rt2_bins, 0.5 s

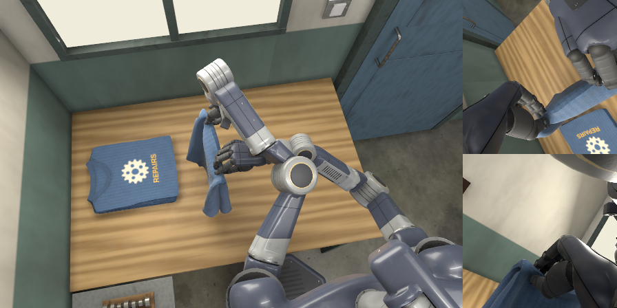R 428 238 422, -1 74 -67, 9 67 74, 3, tips 15 31 124, 21 50 125, 3 49 127, -13 49 123, -27 49 110. L 587 239 424, 7 54 -84, -13 84 53, 1, tips 17 -36 125, 20 -53 126, 6 -51 126, -12 -48 122, -27 -49 109. Base. Camera 103 273 1314, 38 -8 -92, -16 -99 2

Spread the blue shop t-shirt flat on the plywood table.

0 134 153 128 139 127 127 255 128 128 128 128 128 128 128 128 128 128 128 128 128 128 128 133 153 127 136 127 128 255 128 128 128 128 128 128 128 128 128 128 128 128 128 128 128 128 128 128
